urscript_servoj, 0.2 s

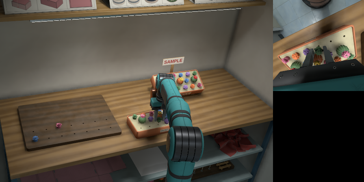R joints 11 -1 104 0 77 -11, 630 -108 88, 0 0 -100, -1 100 0, 31. Base. Camera -756 440 1190, 81 -24 -54, -22 -97 10
servoj([0.1861, -0.0197, 1.8223, -0.0025, 1.3387, -0.1923])
rq_move(182)
set_base([0.000, 0.000, 0.0000])

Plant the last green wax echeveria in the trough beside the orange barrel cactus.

servoj([0.1868, -0.0183, 1.8306, -0.0024, 1.3290, -0.1930])
rq_move(189)
